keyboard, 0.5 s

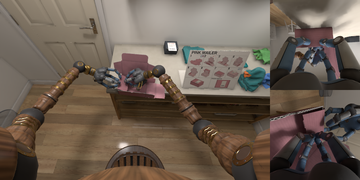R -60 785 571, -75 63 20, -25 -55 80, 0, tips 0 -10 178, 13 0 179, 0 9 178, -13 -1 179. L -134 776 564, 86 50 -6, -27 56 78, 50, tips 0 35 179, 35 0 178, 0 -35 179, -35 0 178. Base. Head 0 58. Camera 1678, 0 85 53, 100 0 0

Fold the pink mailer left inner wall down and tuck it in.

R> a6 f29 s1 e3 ring -1 0 0 L> d3 f1 w2 e1
